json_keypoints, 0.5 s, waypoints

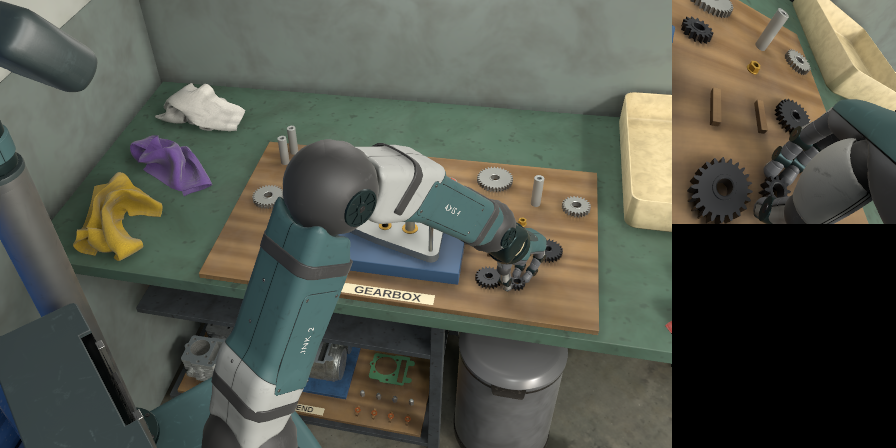R 599 87 26, 0 4 -100, 100 8 0, 19, tips 15 26 124, 24 58 125, 7 63 125. Base. Camera -69 -478 930, 37 64 -67, 83 -55 -7
{"arm": {"points": [599.2, 82.1, 146.4, 579.7, 85.0, 26.5, 618.5, 88.0, 26.5], "thumb": [15.2, 26.5, 124.5], "index": [23.7, 58.1, 125.2], "middle": [6.7, 62.7, 125.0]}, "base": [0.0, 0.0, 0.000]}

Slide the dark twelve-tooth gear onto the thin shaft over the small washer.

{"arm": {"points": [599.0, 83.0, 157.3, 587.5, 86.6, 37.4, 610.4, 88.4, 37.4], "thumb": [16.1, 40.4, 120.7], "index": [23.0, 53.8, 123.9], "middle": [6.1, 57.5, 123.2]}}
